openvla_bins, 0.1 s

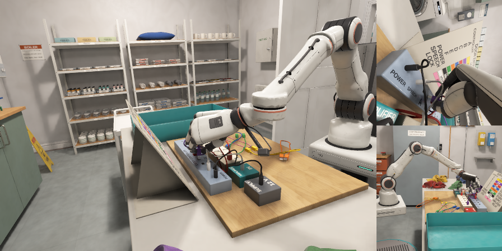R 41 86 725, -16 49 86, -98 -3 -17, 1, tips 22 51 177, 23 83 179, 9 62 105, -14 57 94, -30 56 85. Base. Camera 388, -6 -96 -29

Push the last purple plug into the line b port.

128 128 128 128 128 128 0 129 134 126 129 122 126 128 127 126 128 127 127 128 128 126 128 128 128
